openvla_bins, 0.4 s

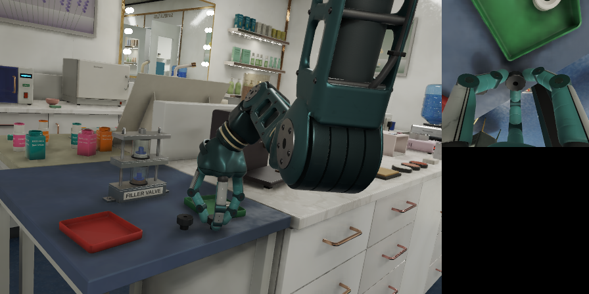R -11 140 688, -11 98 18, 91 18 -38, 24, tips 0 -21 152, 18 10 152, -17 10 152. Camera 1160, 11 -98 -18

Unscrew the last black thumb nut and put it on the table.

128 129 128 128 128 128 45 128 107 139 154 143 146 102 143 147
